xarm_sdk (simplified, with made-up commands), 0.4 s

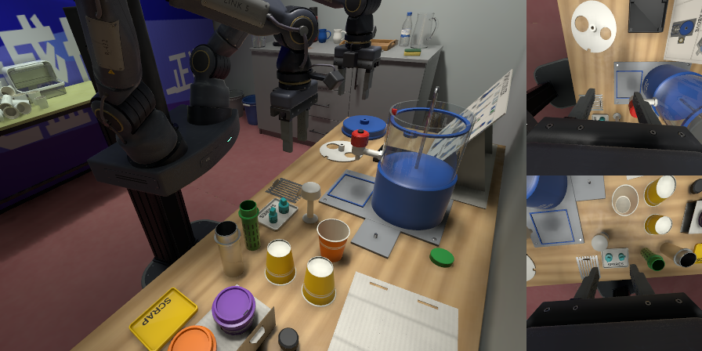R 466 -141 252, 0 0 -100, -26 -97 0, 50. L 551 145 273, 0 1 -100, 94 -35 0, 63. Base. Camera 632 -691 543, -35 76 -55, 93 37 -7
right.set_servo_cartesian([466.2, -141.1, 252.1, 179.9, 0.1, -14.8])
right.set_gripper_position(390)
left.set_servo_cartesian([550.7, 144.8, 273.4, -179.9, -0.3, 69.6])
left.set_gripper_position(484)
base.move(0.0, 0.0, 0.0)

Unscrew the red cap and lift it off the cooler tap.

right.set_servo_cartesian([466.3, -141.0, 252.1, 179.9, 0.1, -14.8])
left.set_servo_cartesian([578.6, 72.2, 265.1, -179.9, -0.3, 32.2])
base.move(-0.2, 0.0, 0.0)
